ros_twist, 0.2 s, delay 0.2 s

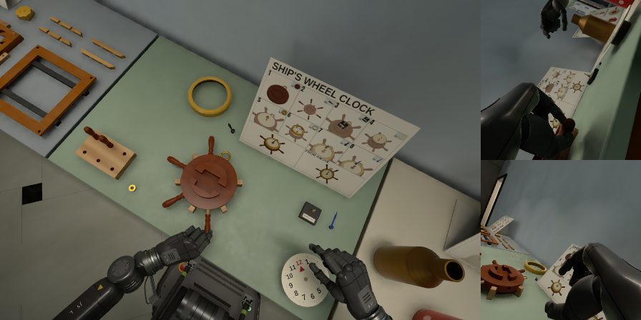R 355 -128 198, 23 70 -67, 52 49 70, 29, tips 15 16 124, 15 77 126, 6 44 74, -10 40 66, -22 39 60. L 277 130 42, 77 -18 -62, -38 65 -66, 7, tips 16 -31 124, 16 -59 125, 6 -45 62, -10 -43 56, -22 -41 51. Base. Camera 285 68 788, 30 11 -95, 49 -87 6

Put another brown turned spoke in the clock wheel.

right_twist: {linear: {x: 0.000, y: 0.000, z: 0.000}, angular: {x: 0.00, y: 0.00, z: 0.00}}
right_gripper: {position: 0.029}
right_thumb: {thumb_x: 0.000, thumb_y: 0.000, thumb_z: 0.000}
right_index: {index_x: 0.000, index_y: 0.000, index_z: 0.000}
right_middle: {middle_x: 0.000, middle_y: 0.000, middle_z: 0.000}
right_ring: {ring_x: 0.000, ring_y: 0.000, ring_z: 0.000}
right_little: {little_x: 0.000, little_y: 0.000, little_z: 0.000}
left_twist: {linear: {x: 0.016, y: 0.009, z: 0.000}, angular: {x: 0.00, y: 0.00, z: 0.00}}
left_gripper: {position: 0.000}
left_thumb: {thumb_x: 0.000, thumb_y: 0.000, thumb_z: 0.000}
left_index: {index_x: 0.000, index_y: 0.000, index_z: 0.000}
left_middle: {middle_x: 0.000, middle_y: 0.000, middle_z: 0.000}
left_ring: {ring_x: 0.000, ring_y: 0.000, ring_z: 0.000}
left_little: {little_x: 0.000, little_y: 0.000, little_z: 0.000}
cmd_vel: {linear: {x: 0.000, y: 0.000}, angular: {z: 0.00}}
